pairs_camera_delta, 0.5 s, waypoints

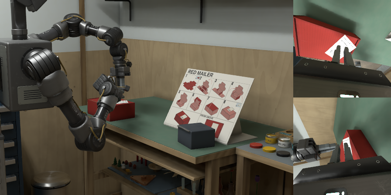R -124 -15 2174, 34 22 91, 12 95 -27, 14. L -133 -38 2276, 5 100 7, 68 1 -73, 12. Base. Camera 530, 0 -98 -19

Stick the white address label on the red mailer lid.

R: position x=+31 y=+5 z=+7 rotation rx=-8.1 ry=-26.7 rz=-7.9 | L: position x=-32 y=-4 z=+18 rotation rx=-8.5 ry=-34.1 rz=-5.0 | base forward=+0 left=+0 turn_left=+0.0
